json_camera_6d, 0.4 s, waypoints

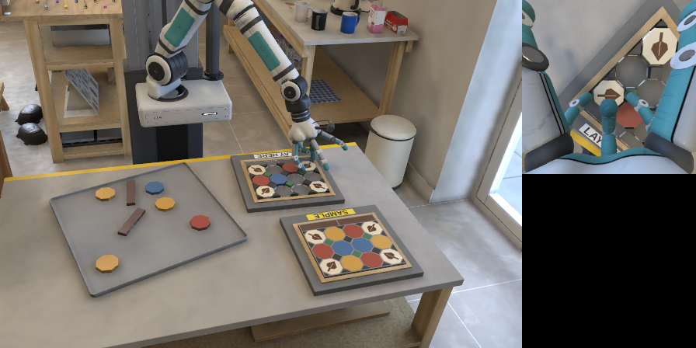R 166 -43 1669, 25 89 39, -97 25 5, 103, tips 0 -119 127, 111 -36 130, 23 33 148, 12 -17 93, -37 -11 148. Base. Camera 969, 6 -81 -58
{"arm": {"position": [0.166, -0.043, 1.669], "rotation": [0.051, 0.392, -0.918, -0.968, 0.245, 0.051], "gripper": 0.103, "thumb": [0.000, -0.119, 0.127], "index": [0.111, -0.036, 0.130], "middle": [0.023, 0.033, 0.148], "ring": [0.012, -0.017, 0.093], "little": [-0.037, -0.011, 0.148]}, "base": [0.000, 0.000, 0.000]}

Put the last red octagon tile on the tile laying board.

{"arm": {"position": [0.165, -0.053, 1.660], "rotation": [0.051, 0.392, -0.918, -0.968, 0.245, 0.051], "gripper": 0.104, "thumb": [0.000, -0.118, 0.127], "index": [0.112, -0.036, 0.129], "middle": [0.023, 0.033, 0.147], "ring": [0.012, -0.017, 0.093], "little": [-0.038, -0.013, 0.147]}, "base": [0.000, 0.001, 0.000]}
